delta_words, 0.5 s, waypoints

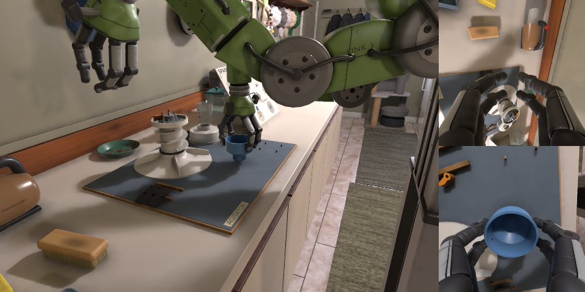R 53 309 829, 0 100 0, 75 0 -66, 71, tips 19 -45 146, 18 42 147, -18 43 147, -18 -44 147. L -220 67 533, -42 88 21, -78 -47 41, 16, tips 19 16 146, 18 -16 146, -18 -16 146, -18 16 146. Base. Camera 1299, -1 36 93, 100 3 0

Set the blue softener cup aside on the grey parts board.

R right 2 down 12 tipaway 0 close 15t500516498i500476496m500475496r500526496 L right 0 open 1t500499500i500500500m500500500r500500500 B500500500
